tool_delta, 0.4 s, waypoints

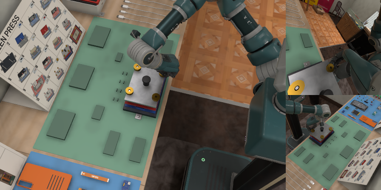R 104 966 643, 0 100 0, 92 0 38, 0, tips 3 49 118, 24 61 125, 6 56 123, -10 43 56, -22 42 51. Base. Camera 1051, 2 87 49, 100 -2 0

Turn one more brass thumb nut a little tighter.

R504496499501500603503t512489505i500497499m500501502r500500502l501499502 B500500500
